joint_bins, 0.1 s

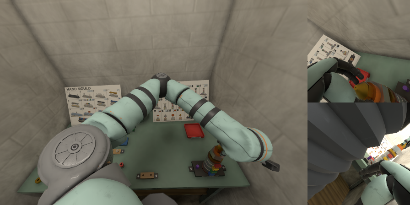R joints -48 20 -5 132 89 -59 -66, 155 -175 12, 24 27 -93, 51 78 36, 81, tips 13 -10 103, 18 89 104, 3 90 105. L joints 90 36 -80 118 101 -127 167, 420 36 220, 0 -1 -100, -93 -37 1, 40, tips 12 -13 104, 20 -66 105, 5 -66 105. Torso joints 297. Base. Head 45 36. Camera 91 61 638, 53 57 -63, 70 -71 -5

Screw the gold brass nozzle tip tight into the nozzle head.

128 128 128 128 128 128 128 255 128 128 128 128 128 128 128 128 128 128 128 128 128 128 128 128 124 128 126 128 128 128 128 128 129 128 128 128 128 128 128 128
